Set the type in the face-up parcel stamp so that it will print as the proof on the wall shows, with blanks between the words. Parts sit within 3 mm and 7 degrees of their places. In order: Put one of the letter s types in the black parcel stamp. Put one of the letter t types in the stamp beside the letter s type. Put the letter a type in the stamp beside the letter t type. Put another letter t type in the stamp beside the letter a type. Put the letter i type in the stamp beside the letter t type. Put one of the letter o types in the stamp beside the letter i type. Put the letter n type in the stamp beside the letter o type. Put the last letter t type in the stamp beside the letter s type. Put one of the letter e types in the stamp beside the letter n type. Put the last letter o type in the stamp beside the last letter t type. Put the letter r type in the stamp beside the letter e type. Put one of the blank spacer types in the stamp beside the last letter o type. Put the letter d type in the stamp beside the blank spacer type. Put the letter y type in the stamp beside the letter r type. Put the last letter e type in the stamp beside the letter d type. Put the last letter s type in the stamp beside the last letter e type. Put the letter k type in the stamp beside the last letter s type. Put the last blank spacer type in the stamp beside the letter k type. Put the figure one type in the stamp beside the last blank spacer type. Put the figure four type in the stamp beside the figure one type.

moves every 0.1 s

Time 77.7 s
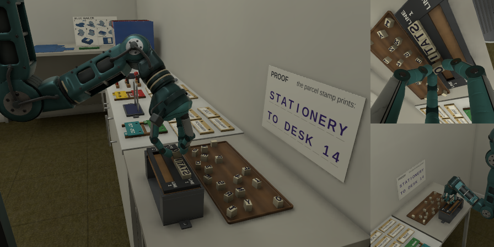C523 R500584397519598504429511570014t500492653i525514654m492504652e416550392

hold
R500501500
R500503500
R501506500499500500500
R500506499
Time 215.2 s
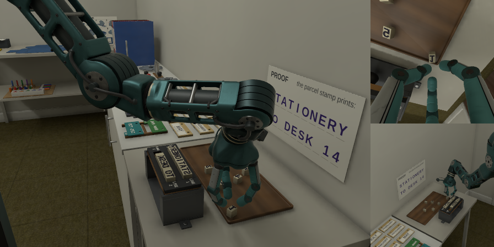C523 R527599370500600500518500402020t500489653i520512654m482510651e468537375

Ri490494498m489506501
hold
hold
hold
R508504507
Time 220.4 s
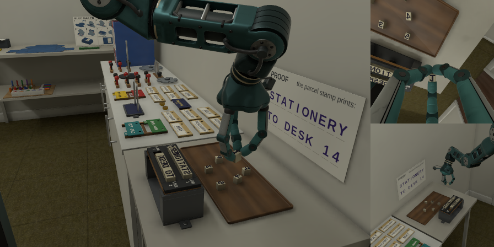C523 R531572375503600498526497404014t500492652i507504652m475514653e473498376

R488509512493471492500
R483513516490461489500
R480514518487454488500
R477513519484451489500
R476510519483450491500
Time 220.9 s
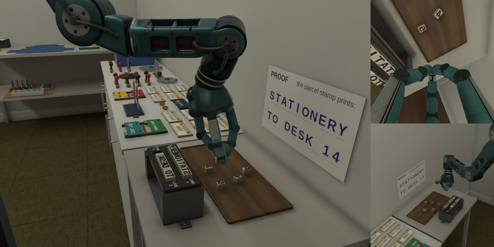C523 R522579383528595488582470451014t500492652i507504652m475514653e457510387

R474506518483450493500
R472503517482449495500
R469499517482449498500
R465497518483449501500
R460495519485449505500
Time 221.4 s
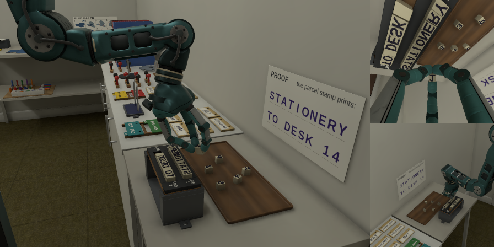C523 R506579392542591494583465543014t500492652i507504652m475514653e434519394

R457494520486449509500
R455494520488449511500
R456496520491451512500
R464503516495461510500
R476511511497472508500
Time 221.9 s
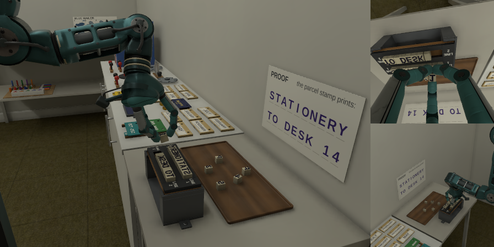C523 R485578402525597506528486595014t500492652i507504652m475514653e415520391

R488520506499485504500
R496523503
R499516501
R500506500500500500500
hold
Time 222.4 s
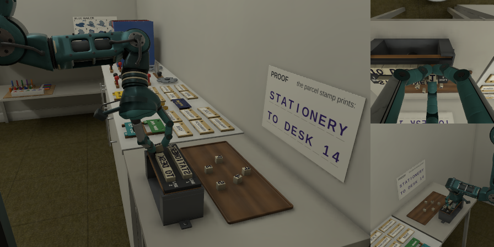C523 R483585403522597508519488597014t500492652i507504652m475514653e413520390

hold
R500502499
R500505499499500500500
R499505499
R499503499
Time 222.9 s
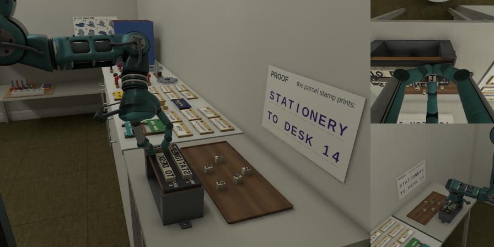C523 R482587403522597507519489597014t500492652i507504652m475514653e413520390

R498501499499500502500
R499500499498500505500
R503500500496500512500
R505500500495500517500
R506500500496500513500
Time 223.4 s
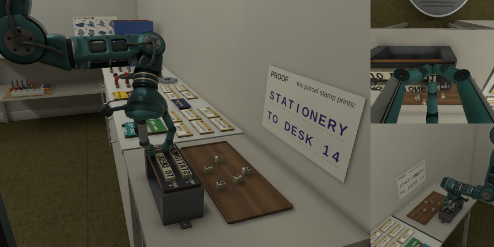C523 R483587402505600501520498598014t500492652i507504652m475514653e421520394

R504502499498500506500
R502502497
R501501496
hold
hold
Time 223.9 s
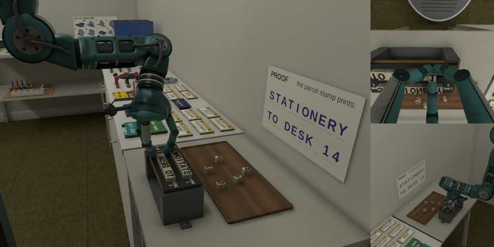C523 R483588401502600500521499598014t500492652i507504652m475514653e425520395

hold
R500500500t500497500i502501500m498501500
Rt500495500i503502500m496502500
Rt500495500m496502500
Rt500498500m496502500
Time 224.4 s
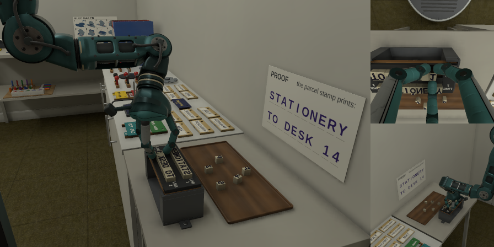C523 R483588401502600500520499598021t500487652i510506652m473516653e425520395

Rt500501500i499500500
R501500500t500503500m498501501
Rm499500501
Rm501499501
Rm502499501
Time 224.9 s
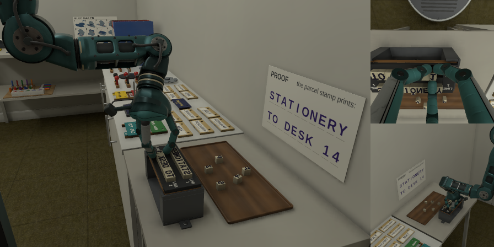C523 R483588401503600500520499598018t500490652i509505652m473515654e425520395

hold
hold
Rm500500499
Rm499500499
R500498500m499501498
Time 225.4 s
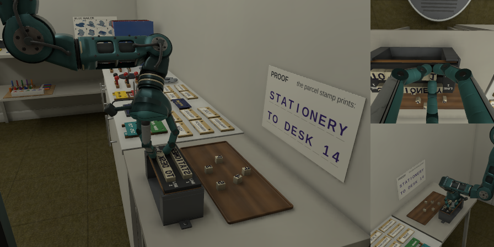C523 R484588401502600500520499598017t500490652i509505652m474515653e425520395

R501490500500499500500m499500499
R504481500500497501500
R515477501501489502500m499501500
R529478502502479503500m498501500
R544482503502468503500
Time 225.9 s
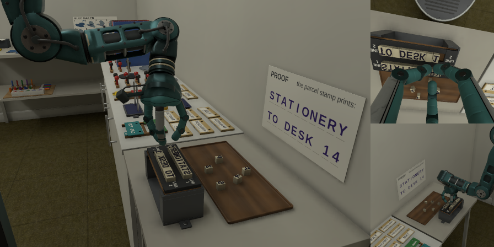C523 R492578402499600502499498600019t500490652i509505652m472516653e428520396

R555488504502460502500
R561492505502456501500
R563494505502455500500
R562493505501455498500
R560491505500456496500
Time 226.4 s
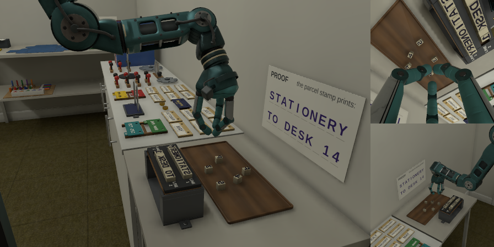C523 R523574404495600503429495570019t500490652i509505652m472516653e447515400

R552491504499461496500
R543492504499467496500
R529496503500477497500
R518499502500486497500
R508500501500494498500
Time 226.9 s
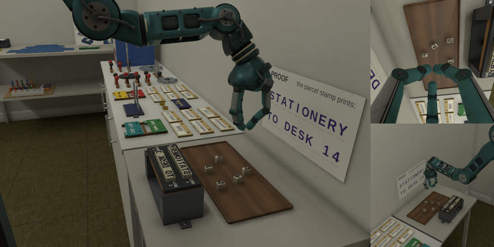C523 R540571405500600500406500533019t500490652i509505652m472516653e459509400

hold
R499500500
hold
R500501500
R500504500e500504500
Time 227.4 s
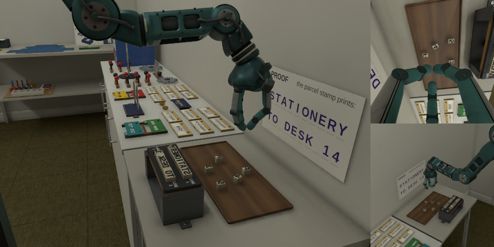C523 R540572405500600500406500533019t500490652i509505652m472516653e459509400

R500510500e500510500
R499518500e500518500
R500524500e500521500
R500528500e500522500
R500525500e501521500
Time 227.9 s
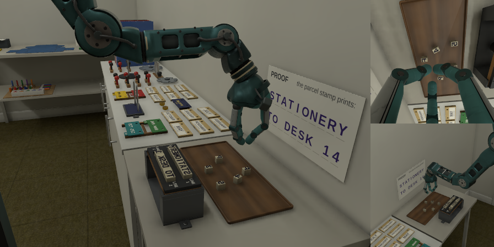C523 R540583405500600500406500533019t500490652i509505652m472516653e459518400

R500522500e500521500
R500520500e500521500
R500520500e500521500
R500520500e500521500
R500520500e500521500
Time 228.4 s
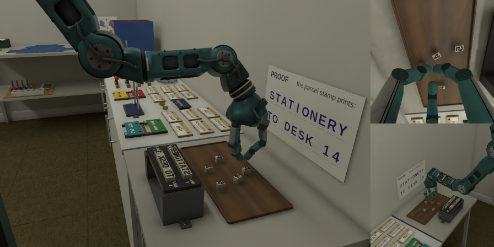C523 R540594405500600500406500533019t500490652i509505652m472516653e459529400

R500521500e500521500
R500520500e500521500
R500517500e500522500
R500509500e499517500
hold
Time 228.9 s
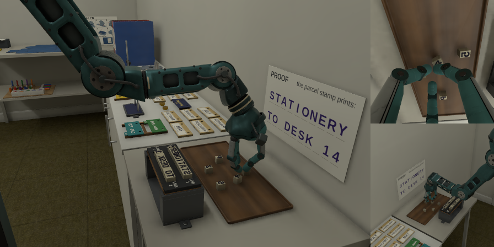C523 R540601405500600500406500533019t500490652i509505652m472516653e459539400

R500500500
hold
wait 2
Ri507504499m507496502
hold
Ri507504499m507496501
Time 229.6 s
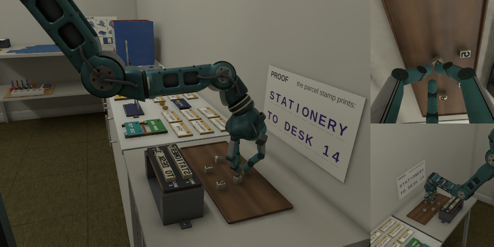C523 R540601405500600500406500533019t500490652i513508651m476514654e459539400

Ri509505500m508495500
Ri510506501m509495499
Ri511506501m510494498
Ri509505501m508495498
hold
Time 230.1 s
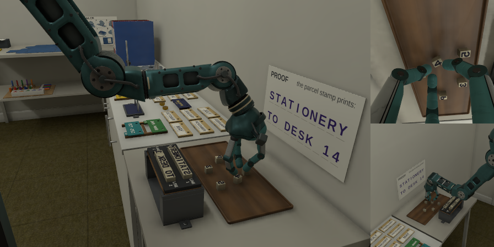C523 R540601405500600500406500533020t500490652i527516652m488507653e459539400

Ri503502500
hold
hold
R501506501
R501512501
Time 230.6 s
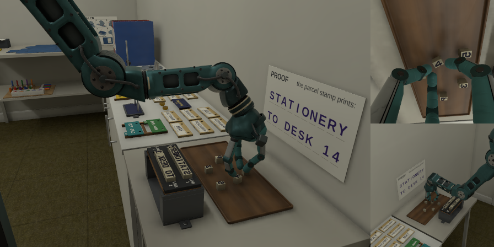C523 R540602405500600500406500533020t500490652i530517652m491505652e459539400

R501515501
R500513500
R500507500
hold
R500500500
hold
Rt500502500i497498501m502499500
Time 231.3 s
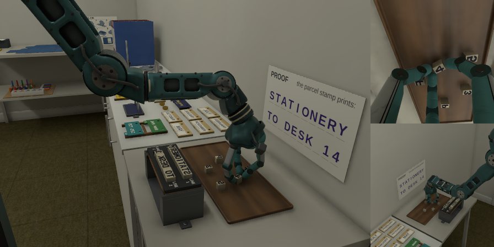C523 R540607406500600500406500533020t500490652i530517652m491505652e460539400

hold
Ri496498501
Ri495497500
Ri495497499
Ri494497499
Rt500501500i493496498m502499500
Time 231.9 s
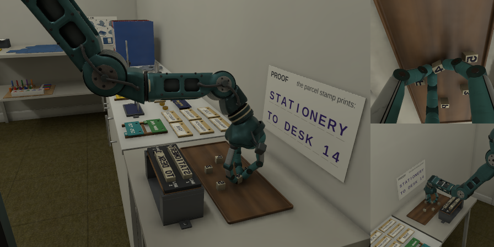C523 R540607406500600500406500533015t500491653i526515653m492505653e460539400

Rt500502500
Ri493496498m503498499
Rt500503499m504498498
Rm504497497
hold
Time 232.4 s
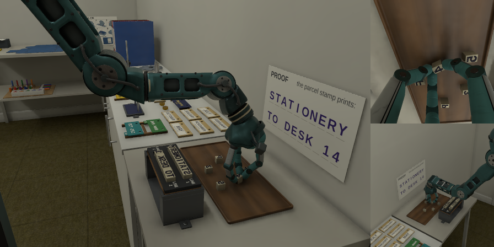C523 R540607406500600500406500533014t500492653i525514654m492504653e460539400

hold
R500495500
R499488500
R493480501499501499500
R485475502499504498500
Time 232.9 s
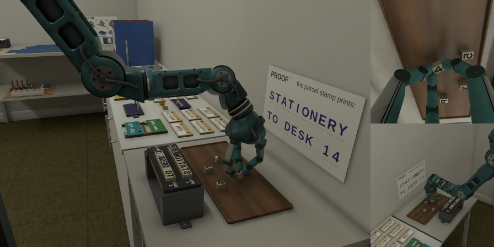C523 R540603406501600500406501533014t500492653i525514654m493504653e458540400

R472470504499507497500
R461467505500510496500
R454464505501511494500
R451462505503511493500
R448462504504511493500
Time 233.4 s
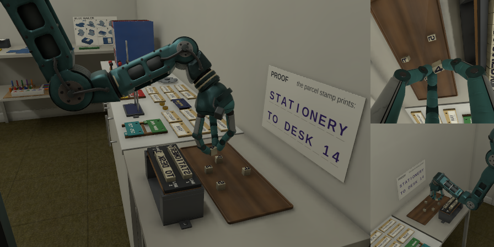C523 R520585408511599500413509548014t500492653i525514654m493504653e438548398

R444467503504511493500
R441479501505511495500
R440491499505510497500
R450503498504508498500
R463512498503505499500
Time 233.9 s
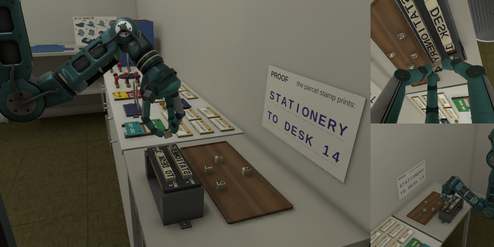C523 R492576408521598505424513564014t500492653i525514654m493504653e413550390

R480520499
R493523500501501501500
R499516500
hold
hold
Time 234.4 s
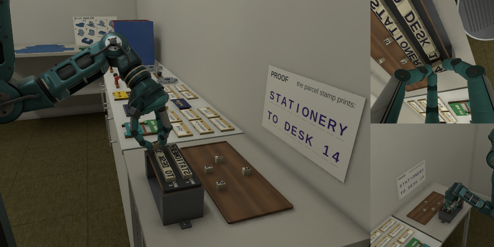C523 R487584408521598506426511566014t500492653i525514654m493504653e406549386

hold
R502501499496501498500
R503502498492502497500
R502502498492502498500
R501502498494502499500
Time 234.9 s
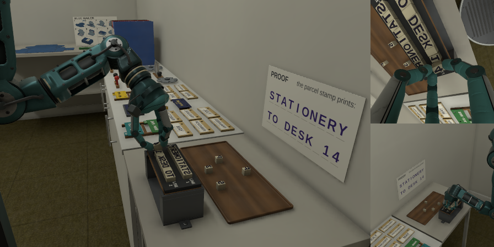C523 R487584407523597498427519566014t500492653i525514654m493504653e407549386

R501502499
R500502500
R500502500
R499503499
R499503499500500501500
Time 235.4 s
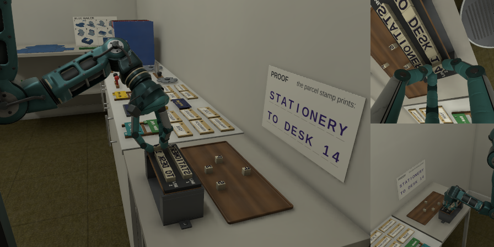C523 R487585407524597495428521567014t500492653i525514654m493504653e408549386

R499502500499500504500
R502502501496500512500
R506503502495500518500
R506504501499500515500
R504503500503499508500
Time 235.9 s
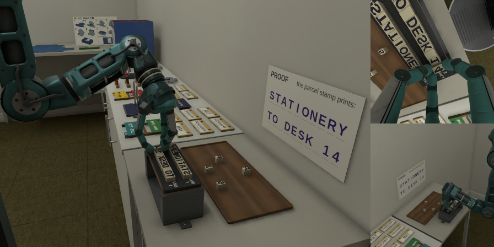C523 R488587407504600491425509566014t500492653i525514654m493504652e417550392

R501502499505500503500
R500502499505500501500
R500502499
hold
hold
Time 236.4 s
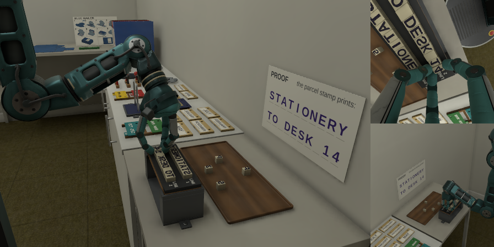C523 R488588406501600497425503566014t500492653i525514654m493504652e418550392

Rt500497499i504502500m498501500
Rm497502500
Rt500497499i504502500
Rt500499500i505503500
Rt500501500m501500500
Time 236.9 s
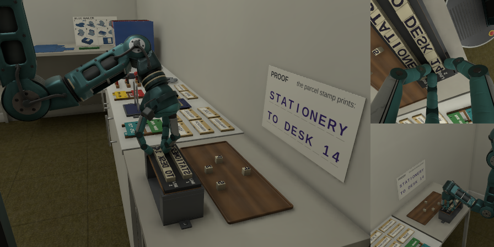C523 R488588406501600497425503566021t500488652i529517653m490506652e418550392

hold
Ri500500501
Ri499499500
Ri498499499
hold
Ri500500499
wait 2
R500496500e500496500
R500490500e500490500
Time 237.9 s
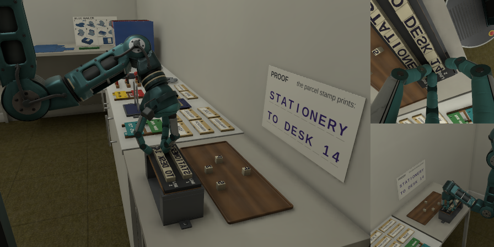C523 R488587406501600497425503566020t500490652i530517653m491505652e418550392

R500482500e500483500
R500476500e501479500
R500472500e501477501
R500475500e501477500
R500477500e500478500
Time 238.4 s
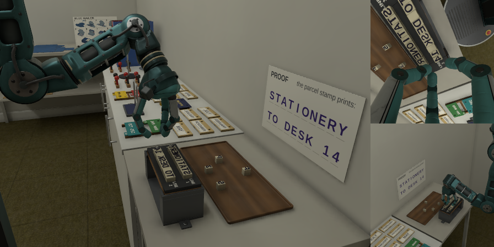C523 R488575406502600497425503566021t500490652i530517653m491505652e418539392

R500479500e500479500
R500480500e500479500
R500479500e500479500
R500479500e499479500
R500479500e500479500
